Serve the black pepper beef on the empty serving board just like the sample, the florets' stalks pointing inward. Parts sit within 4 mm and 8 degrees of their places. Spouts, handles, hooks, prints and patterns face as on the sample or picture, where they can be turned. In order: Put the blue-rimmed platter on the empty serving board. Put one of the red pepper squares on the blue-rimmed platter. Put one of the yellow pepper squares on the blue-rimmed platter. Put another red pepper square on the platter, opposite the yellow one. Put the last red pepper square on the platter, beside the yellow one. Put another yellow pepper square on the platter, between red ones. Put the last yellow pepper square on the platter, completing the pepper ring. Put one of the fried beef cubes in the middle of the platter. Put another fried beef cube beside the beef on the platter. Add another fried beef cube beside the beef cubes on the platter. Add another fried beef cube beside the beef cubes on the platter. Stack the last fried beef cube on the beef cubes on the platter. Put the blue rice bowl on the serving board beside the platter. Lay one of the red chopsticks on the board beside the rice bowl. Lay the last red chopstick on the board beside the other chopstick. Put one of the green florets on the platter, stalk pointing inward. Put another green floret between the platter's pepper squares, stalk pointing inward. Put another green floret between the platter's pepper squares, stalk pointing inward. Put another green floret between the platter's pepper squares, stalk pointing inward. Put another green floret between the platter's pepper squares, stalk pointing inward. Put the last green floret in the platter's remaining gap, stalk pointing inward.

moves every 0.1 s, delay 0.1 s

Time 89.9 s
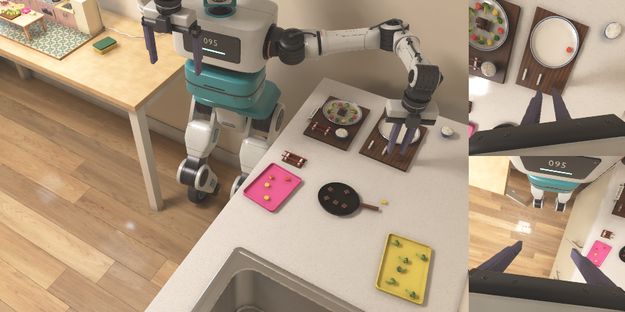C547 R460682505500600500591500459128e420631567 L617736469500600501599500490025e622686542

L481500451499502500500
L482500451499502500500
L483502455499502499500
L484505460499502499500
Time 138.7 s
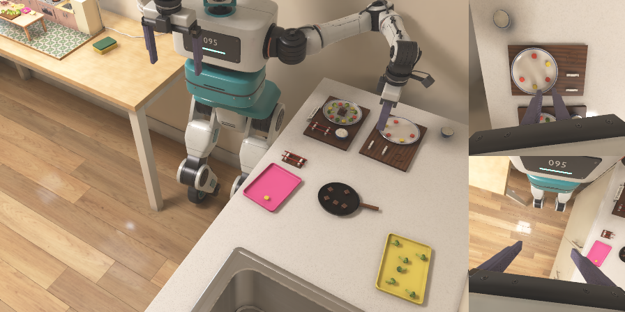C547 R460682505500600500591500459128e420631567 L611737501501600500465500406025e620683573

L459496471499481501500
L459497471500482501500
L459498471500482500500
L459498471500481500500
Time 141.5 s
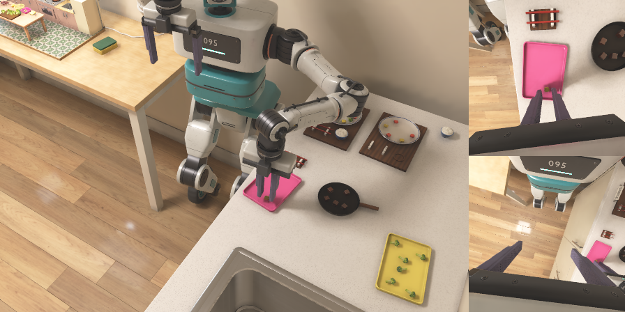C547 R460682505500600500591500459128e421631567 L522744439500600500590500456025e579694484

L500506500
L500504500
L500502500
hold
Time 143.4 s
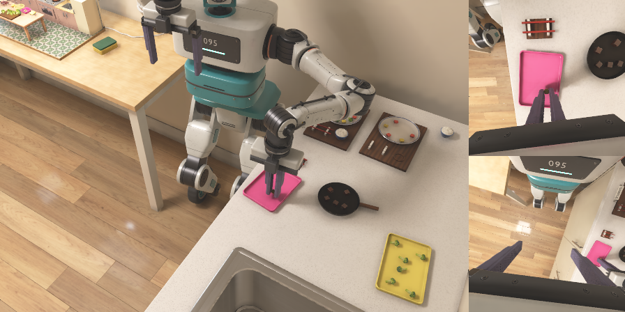C547 R460682505500600500591500459128e420631567 L530742444500600500589500455013e590695490

L543494527500506500500
L544495526501507500500
L544496527501507500500
L544495527501507499500
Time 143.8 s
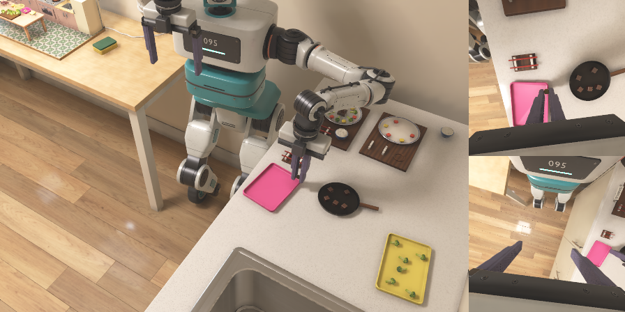C547 R460682505500600500591500459128e420631567 L550740455499600499585500447013e606696505

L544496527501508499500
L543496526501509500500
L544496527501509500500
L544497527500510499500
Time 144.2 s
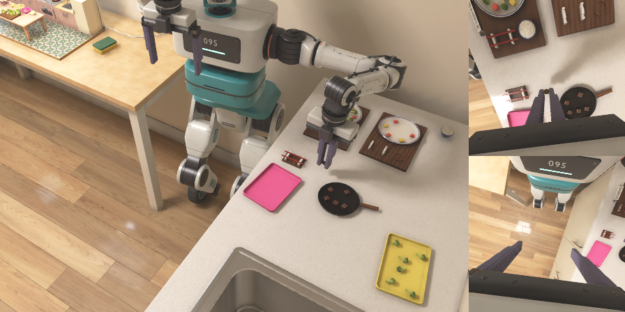C547 R460682505500600500591500459128e420631567 L569738467499600499577500437013e617696523

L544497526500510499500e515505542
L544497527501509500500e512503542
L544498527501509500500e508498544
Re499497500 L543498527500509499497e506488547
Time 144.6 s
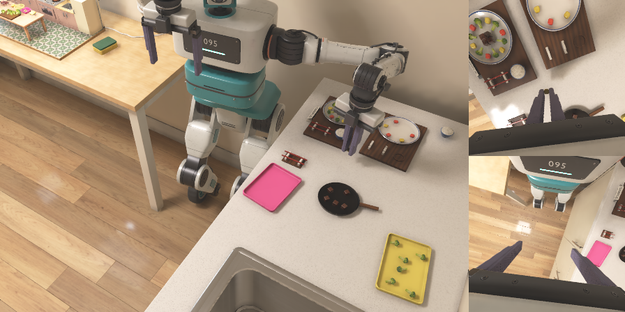C547 R460681505500600500591500459128e420631567 L589737479499600499567500426011e623697543

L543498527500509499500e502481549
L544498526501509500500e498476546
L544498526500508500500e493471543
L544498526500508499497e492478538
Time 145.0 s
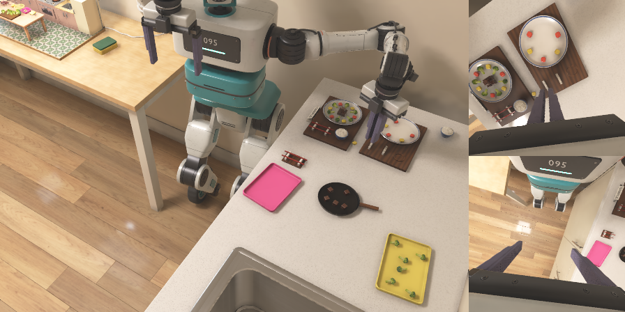C547 R459682505500600500591500459128e420631567 L609736490499600500557501418006e623687564

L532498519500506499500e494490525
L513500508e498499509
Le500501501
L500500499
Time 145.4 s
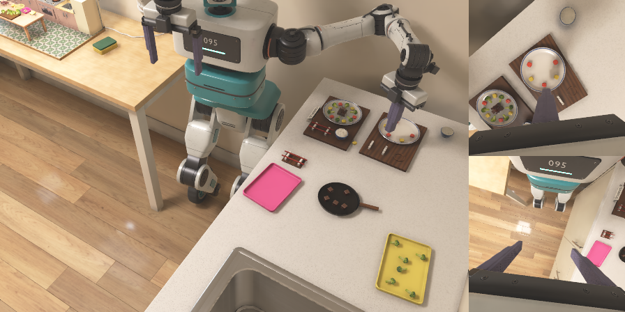C547 R460682505500600500591500459128e420631567 L620736497500600500551500414000e621685570

hold
hold
L497500500500494500525
L493501499500487500500
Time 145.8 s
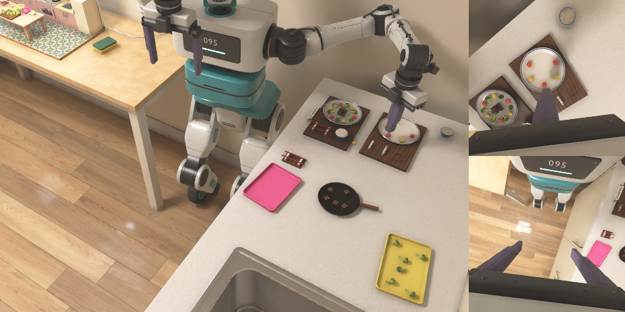C547 R460682505500600500591500459128e420631567 L619736497500600500554500416000e621684570

L492501499500484500500
L492500499500484500500
L492500499500484500500
L491500500500484500500
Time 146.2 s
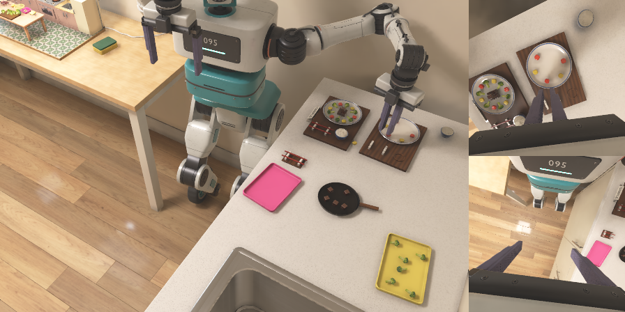C547 R460682505500600500591500459128e420631567 L616736496500600500573500432025e621683570

L491500500500484500500
L492500499500483500500
L492500499500483500500
L491500499500483501500
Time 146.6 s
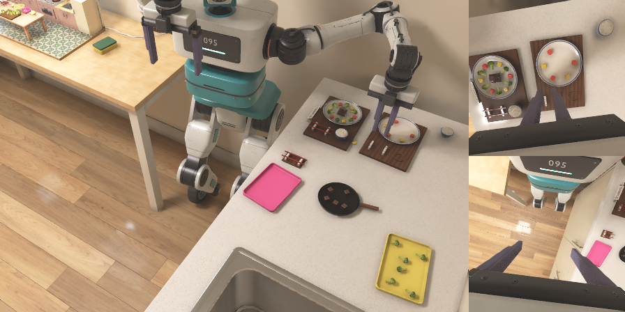C547 R460682505500600500591500459128e420631567 L612736496501600500588499453025e621681570

L491500499500483501500
L492500500500483500500
L492500500500483500500e500499499
L492500499500482500500e501501498
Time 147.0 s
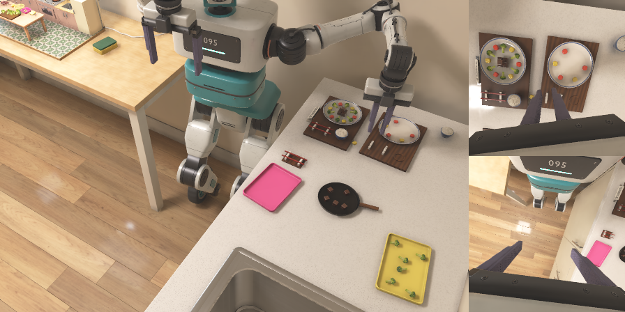C547 R459682505500600500591500459128e420631567 L608736496500600500598500478025e620679569

L492500499500482500500e500498498
L492500499500482500500
L491500499500482500500
L491500499500483500500
